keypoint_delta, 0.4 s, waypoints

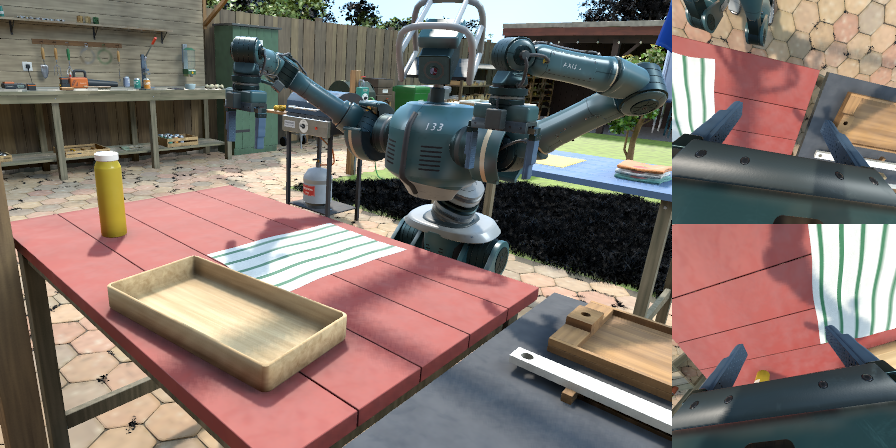R -217 191 1232, -4 100 -2, 69 1 -72, 110. L 323 182 963, 0 100 0, 71 0 -71, 110. Base. Camera 1222, 1 31 95, 100 -4 0

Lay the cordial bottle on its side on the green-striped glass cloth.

R447553487433465488382485451 L500500500 B500500500
